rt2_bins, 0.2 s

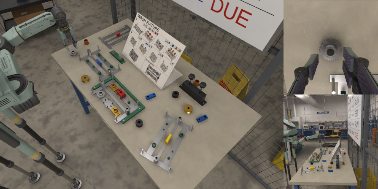R 625 341 69, 0 0 -100, 100 -1 0, 44. Base. Camera 325 -774 958, 37 45 -81, 76 -64 0

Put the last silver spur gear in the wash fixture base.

0 127 130 114 128 128 128 162 128 128 128
